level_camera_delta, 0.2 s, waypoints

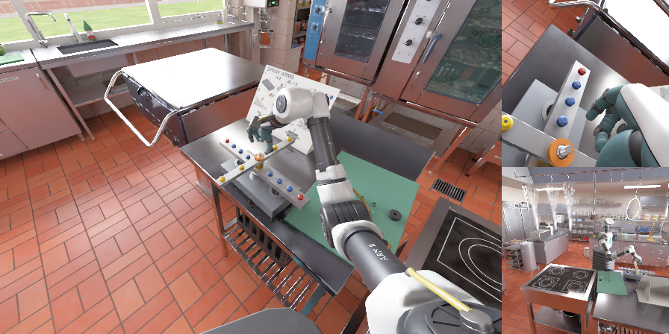R 30 433 554, 1 100 2, -60 -1 80, 44, tips 18 10 118, 16 90 122, 5 48 97, -10 40 66, -22 39 60. Base. Head -17 44. Camera 622, 0 69 72, 100 0 0

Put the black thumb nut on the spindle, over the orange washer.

R500500500500500500552t499479505i506513503m501554528r500500500l501500498 B500500500 E504497
